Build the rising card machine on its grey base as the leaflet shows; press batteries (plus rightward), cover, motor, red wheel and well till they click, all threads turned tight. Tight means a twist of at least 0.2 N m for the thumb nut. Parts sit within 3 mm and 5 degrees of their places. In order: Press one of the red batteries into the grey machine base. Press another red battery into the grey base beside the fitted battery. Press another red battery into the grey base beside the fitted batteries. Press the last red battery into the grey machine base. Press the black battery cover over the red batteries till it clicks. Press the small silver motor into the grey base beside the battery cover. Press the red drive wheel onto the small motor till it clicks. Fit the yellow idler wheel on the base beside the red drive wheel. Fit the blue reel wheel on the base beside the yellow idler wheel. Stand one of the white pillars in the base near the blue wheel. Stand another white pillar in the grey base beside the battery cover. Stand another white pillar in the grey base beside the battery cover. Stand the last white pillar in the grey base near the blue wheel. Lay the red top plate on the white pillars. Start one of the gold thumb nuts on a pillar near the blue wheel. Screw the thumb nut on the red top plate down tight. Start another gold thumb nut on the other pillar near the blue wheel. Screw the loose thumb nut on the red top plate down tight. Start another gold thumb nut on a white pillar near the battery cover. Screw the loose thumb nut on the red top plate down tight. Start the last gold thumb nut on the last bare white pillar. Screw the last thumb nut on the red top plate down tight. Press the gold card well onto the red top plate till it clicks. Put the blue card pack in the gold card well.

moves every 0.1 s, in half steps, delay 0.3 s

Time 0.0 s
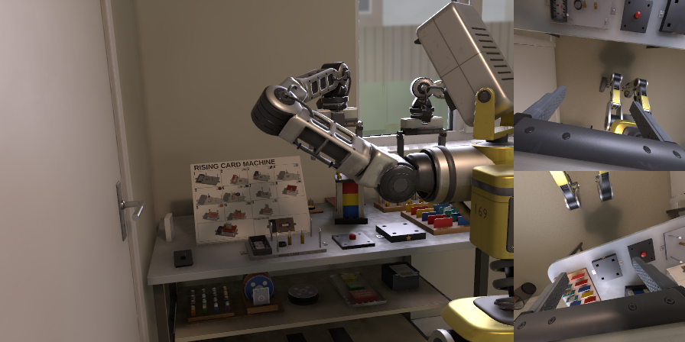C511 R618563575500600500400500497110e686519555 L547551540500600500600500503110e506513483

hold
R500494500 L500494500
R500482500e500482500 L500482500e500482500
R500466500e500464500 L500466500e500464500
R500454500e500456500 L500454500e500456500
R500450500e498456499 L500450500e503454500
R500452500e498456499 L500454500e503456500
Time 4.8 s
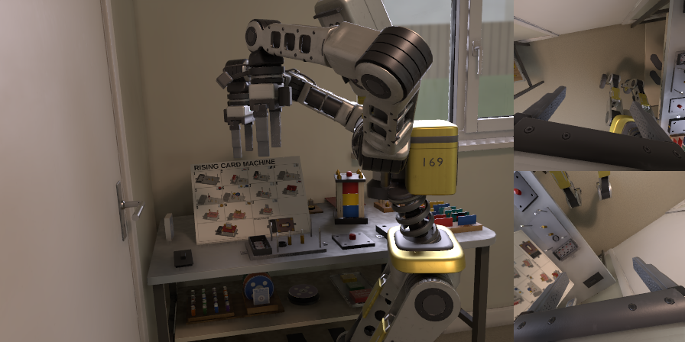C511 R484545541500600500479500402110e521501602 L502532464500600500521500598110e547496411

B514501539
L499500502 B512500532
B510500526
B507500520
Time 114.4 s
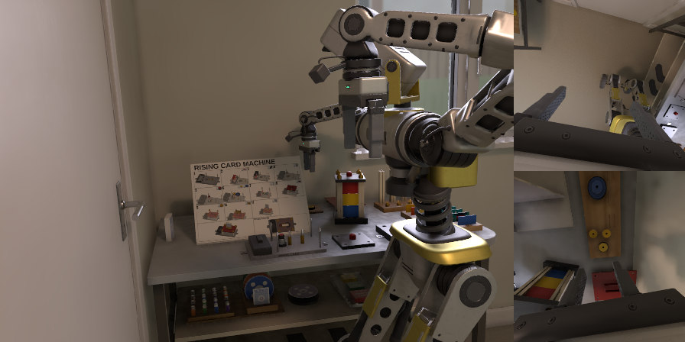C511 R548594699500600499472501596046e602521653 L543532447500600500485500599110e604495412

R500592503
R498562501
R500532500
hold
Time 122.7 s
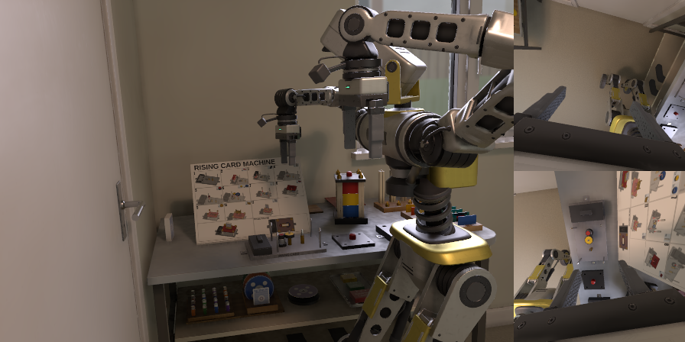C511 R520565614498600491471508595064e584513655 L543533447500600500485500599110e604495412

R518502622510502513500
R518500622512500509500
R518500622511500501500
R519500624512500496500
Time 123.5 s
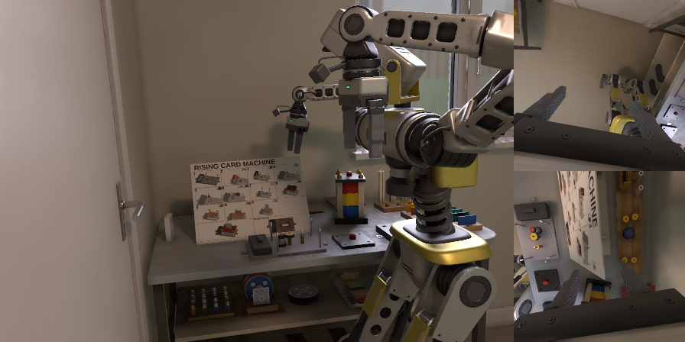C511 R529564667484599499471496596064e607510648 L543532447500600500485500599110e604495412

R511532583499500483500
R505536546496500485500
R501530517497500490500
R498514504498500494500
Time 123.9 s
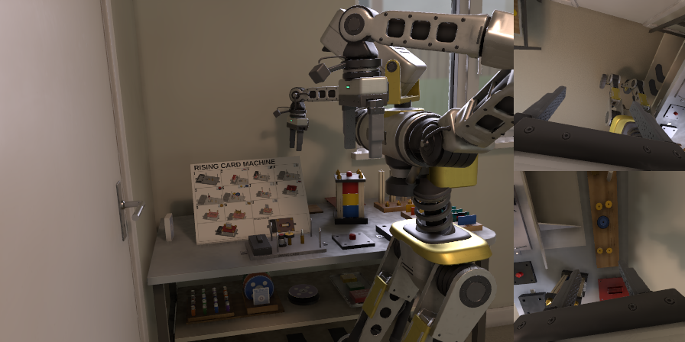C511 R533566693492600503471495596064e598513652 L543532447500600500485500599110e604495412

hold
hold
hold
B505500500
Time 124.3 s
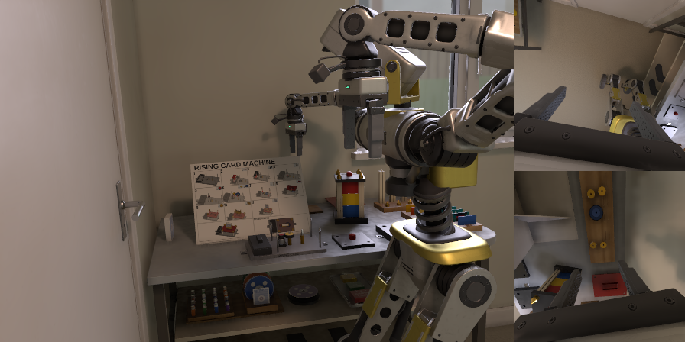C511 R534572699500600500471500596064e591515655 L543532447500600500485500599110e604495412

B517500501
B533500502
B544500503
B547500503
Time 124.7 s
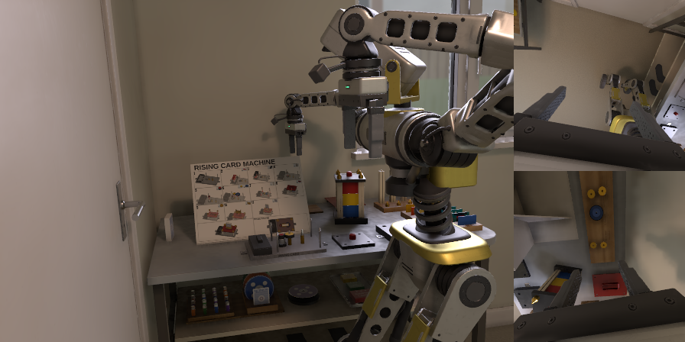C511 R533571699500600500471500596064e590515655 L543532447500600500485500599110e603495412

B541500503
R503500500 B528500502
hold
hold
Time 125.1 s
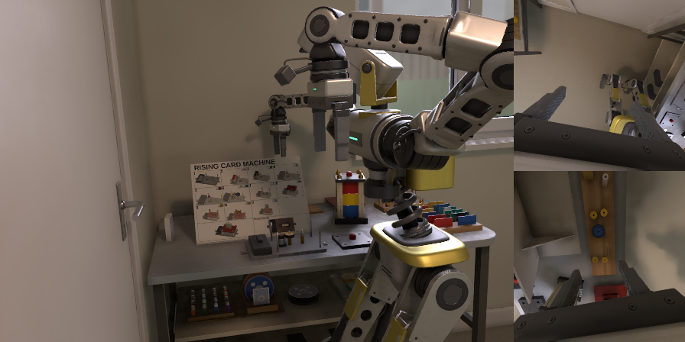C511 R515572696500600500470500595064e572515652 L526533444500600500485500599110e587495410

hold
hold
hold
hold
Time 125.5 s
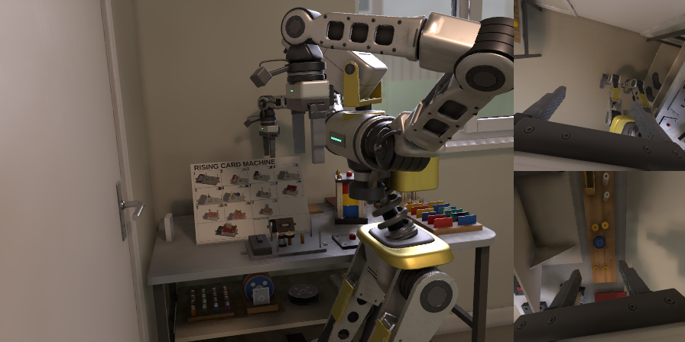C511 R507572694500600500470500595064e564515651 L519533442500600500484500599110e580495409

hold
hold
R500502500
R500510500
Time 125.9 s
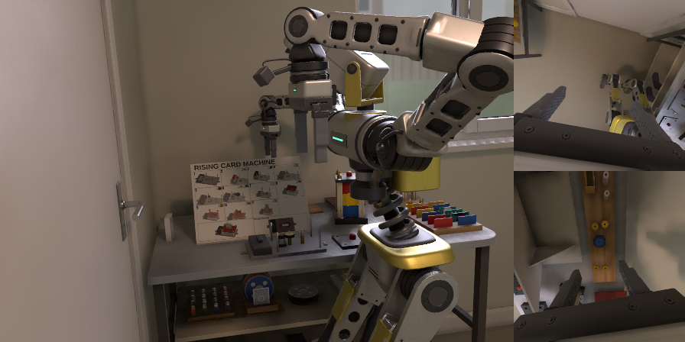C511 R508572695500600500470500595064e565515651 L519532443500600500484500599110e581495409

R499524498
R497556500
R497586500500502500500
R499604498
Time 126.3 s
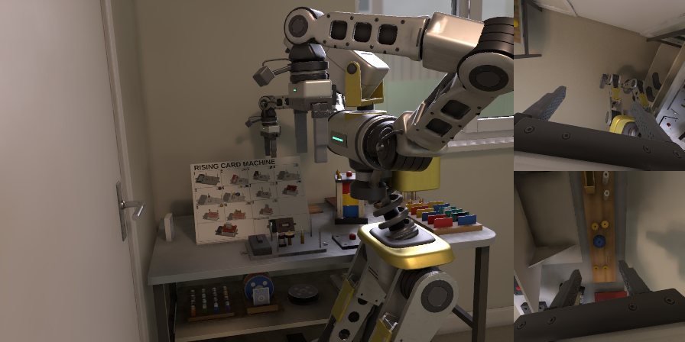C511 R507573695500600500470500595064e565515651 L519532442500600500484500599110e581495409

R500610500
R500610500
R501608502
R500600500
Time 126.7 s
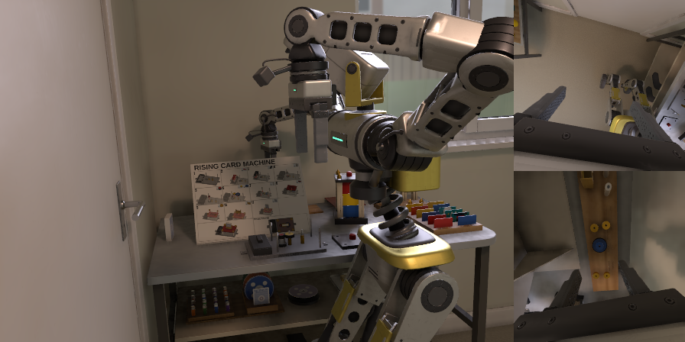C511 R507590694500600500471501596064e563519652 L519532443500600500484500599110e581495409

R500588500
R500566500
R501544502
R501520502
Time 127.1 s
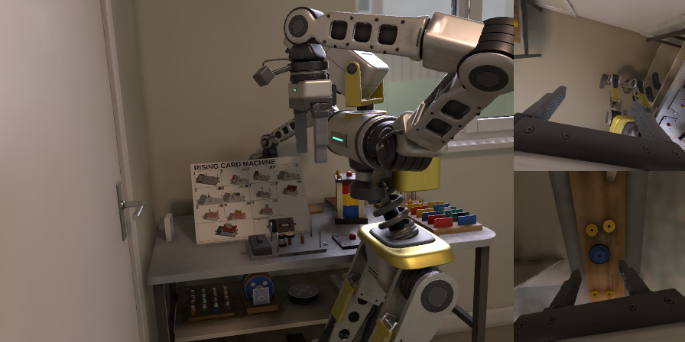C511 R507613694500600499471501596064e556525654 L519532443500600500484500599110e581495409

R500506500
hold
hold
hold
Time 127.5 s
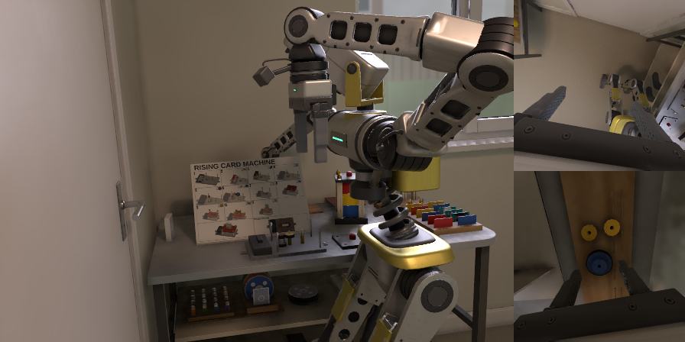C511 R507624694500600500471501596064e552529655 L519532443500600500484500599110e581495409

hold
hold
R503500500
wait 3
R499514498
R499530498
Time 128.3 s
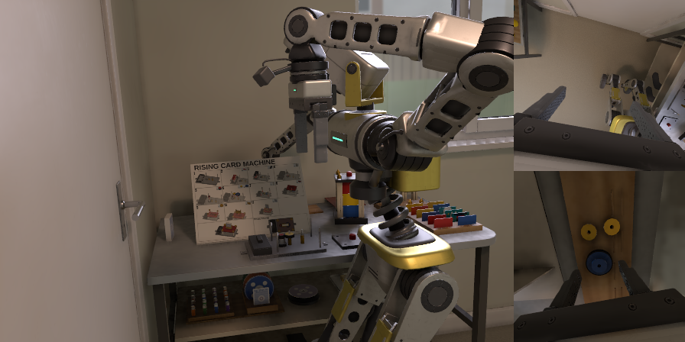C511 R507624695500600500471500596064e552529655 L519532442500600500484500599110e581495409

R500534500
R500528500
R500516500
R498506501
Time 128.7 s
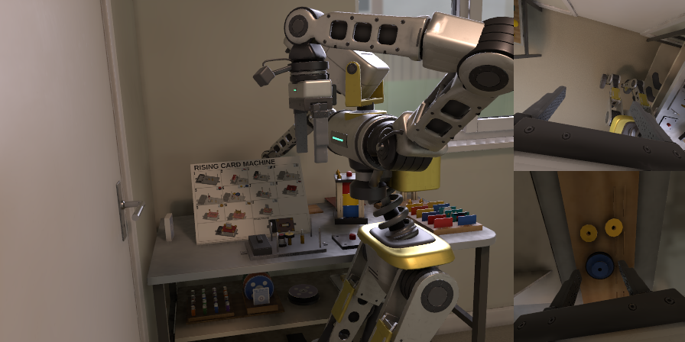C511 R507628694500600500471500596064e550530655 L519532442500600500484500599110e581495409

hold
R500500500500500500460
R500500500500500500460
R500500500500500500460
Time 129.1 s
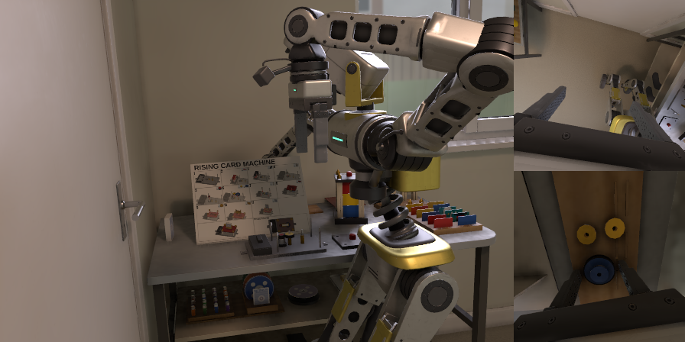C511 R507631694500600500471500596064e548532655 L519532442500600500484500599110e581495409

R500500500500500500490
R500500500500500500490
R500500500500500500490
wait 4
R500478500
R500452500e534482499
R500422500
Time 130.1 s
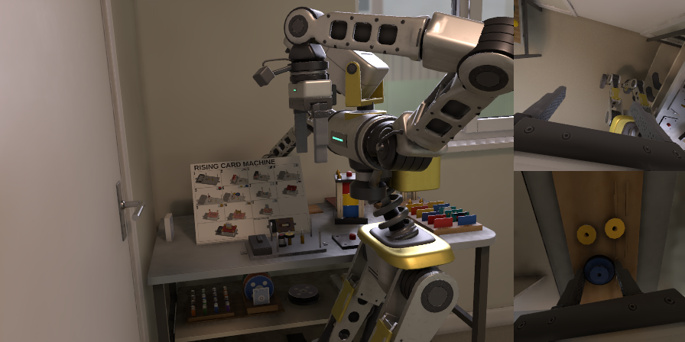C511 R507631694500600500471500596050e548532655 L519532442500600500484500599110e581495409

R500402500
R503390500
R502384499
R500382500
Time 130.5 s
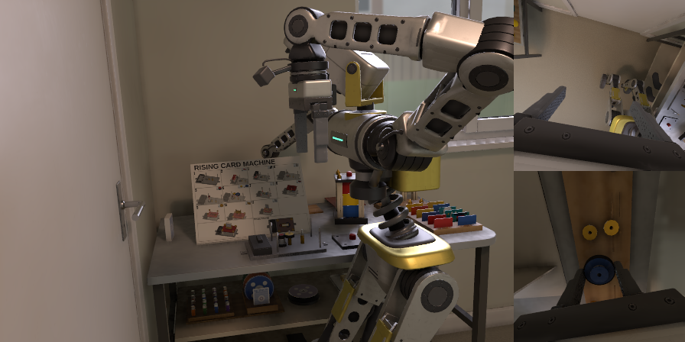C511 R507619694500600500471500596050e554528655 L519532443500600500484500599110e581495409

R500382500
R499388498e517478492
R499400498e511486494
R500426500
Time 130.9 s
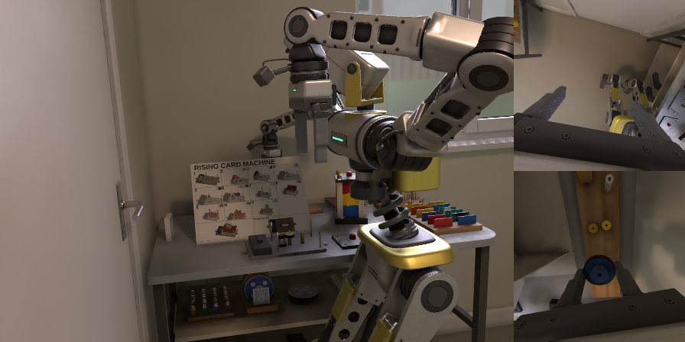C511 R507593694500600500471500596050e562520653 L519533442500600500484500599110e581495409

R498452501
R498478501
hold
hold
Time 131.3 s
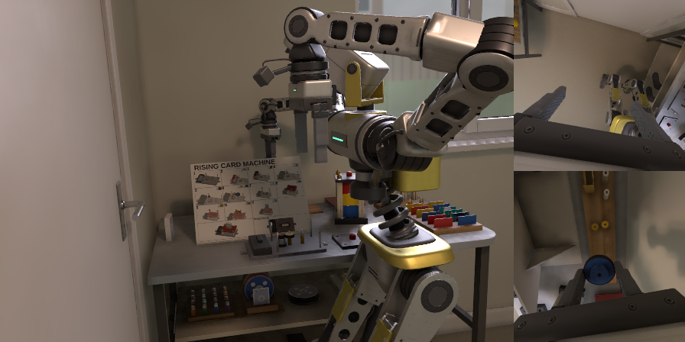C511 R507573694500600500471500596050e565516651 L519533442500600500484500599110e581495409

R500500500
hold
B496500500
B485500499
B469500498
B456500498
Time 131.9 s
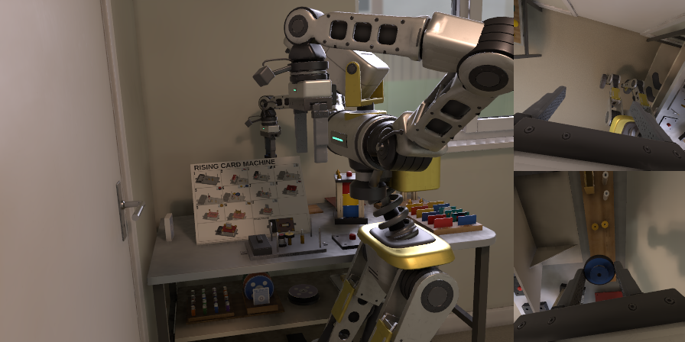C511 R507572694500600500471500596050e565516651 L519532442500600500484500599110e581495409

B448500498
B445500497
B448500497
B457500498
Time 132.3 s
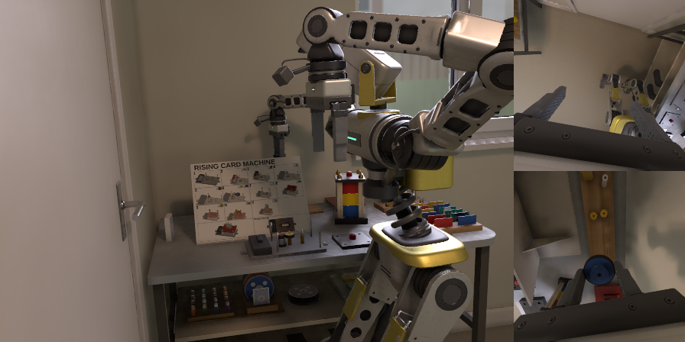C511 R520572697501600500471500596050e577516653 L530533445500600500485500599110e592495411

B470500499
B486500499
hold
hold
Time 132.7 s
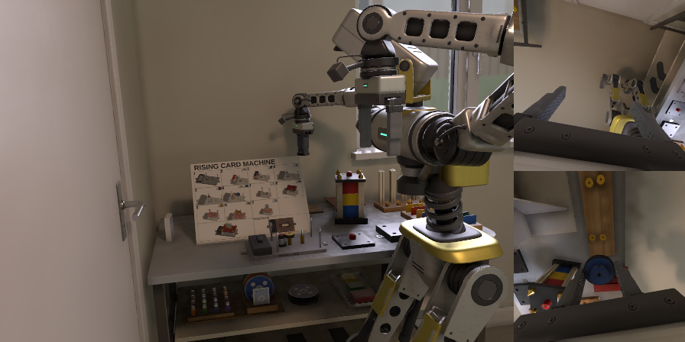C511 R544572701500600500472500596050e600516657 L553532449500600500486500599110e613495414

hold
hold
hold
hold
